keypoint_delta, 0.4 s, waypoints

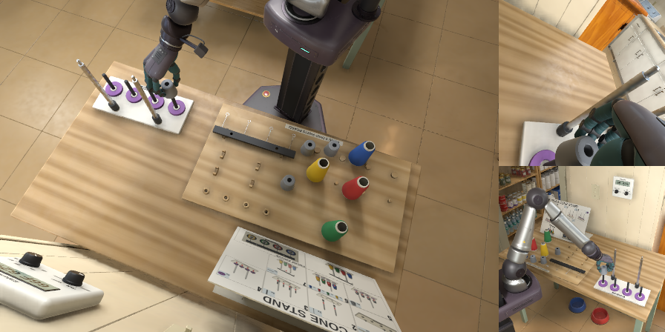R -227 732 511, -1 100 1, -75 0 -66, 33, tips 15 22 124, 21 71 125, 4 70 125, -12 65 122, -28 67 110. Base. Camera 871, 2 94 34, 100 -2 0

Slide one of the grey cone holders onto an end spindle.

R500530501489500490512500510t500513497i499492498m501496499r500500500l500501500 B500500500
